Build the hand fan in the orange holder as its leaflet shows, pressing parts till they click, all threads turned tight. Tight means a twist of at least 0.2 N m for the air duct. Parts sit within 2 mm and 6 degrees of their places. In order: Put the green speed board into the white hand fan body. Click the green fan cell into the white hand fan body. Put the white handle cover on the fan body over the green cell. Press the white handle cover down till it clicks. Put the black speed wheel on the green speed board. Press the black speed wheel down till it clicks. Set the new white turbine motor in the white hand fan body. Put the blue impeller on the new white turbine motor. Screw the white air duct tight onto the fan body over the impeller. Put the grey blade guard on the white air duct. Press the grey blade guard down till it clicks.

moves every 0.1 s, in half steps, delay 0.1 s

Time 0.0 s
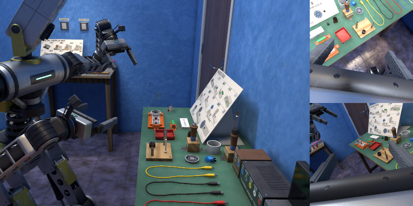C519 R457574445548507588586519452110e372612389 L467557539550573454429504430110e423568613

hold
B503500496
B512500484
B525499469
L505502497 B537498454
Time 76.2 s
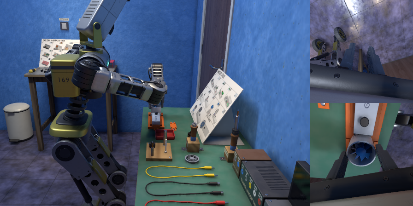C519 R503625593500600500406500466068e499581522 L377614677500600500558500581027e359588614

hold
R500500500500494500500
R500500500500454500500
R500498500500414500500
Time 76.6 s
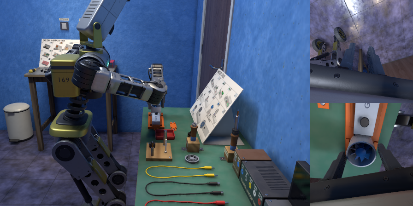C519 R503626593500600500407500464068e499581522 L378614677500600500558500581027e359588614

R500498500500396500500
R500500500500392500500
R500500500500390500500
R499500498500390500500
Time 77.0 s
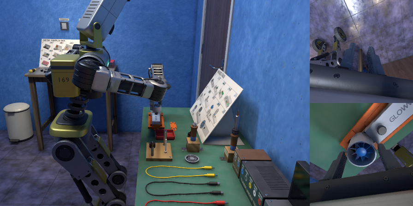C519 R503626593500600500454500411068e501577521 L378614677500600500558500581027e359588614

R499500498500392500500
R500500500500392500500
R502498499500392500500
R502498499500390500500e503492501
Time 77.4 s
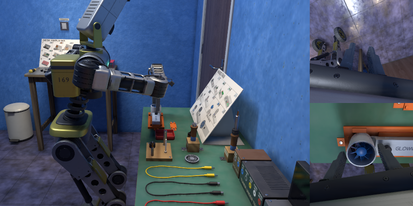C519 R503626593500600500534500406068e502573521 L378614677500600500558500581027e359588614

R500500500500390500500
R500500500500392500500
R500500500500392500500
R500500500500392500500
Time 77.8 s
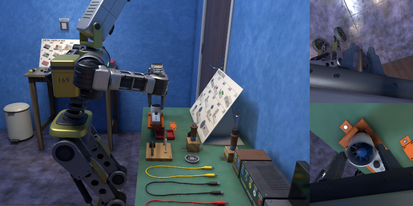C519 R503625593500600500592500461068e503571520 L378614677500600500558500581027e359588614

R500500500500390500500
R500500500500390500500
R502500499500392500500
R503498501500394500500
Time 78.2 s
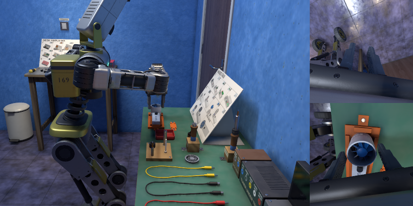C519 R503625593500600500591500541068e503568521 L378614677500600500558500581027e359588614

R501498502500400500500
R500500500500414500500
R500500500500448500500
R500500500
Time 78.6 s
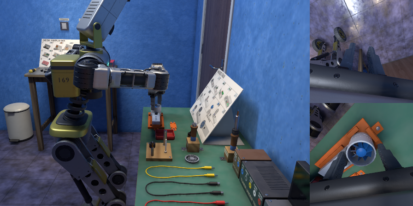C519 R503625593500600500540500592068e503566521 L378614677500600500558500581027e359588614

hold
R500500500500500500485
hold
hold
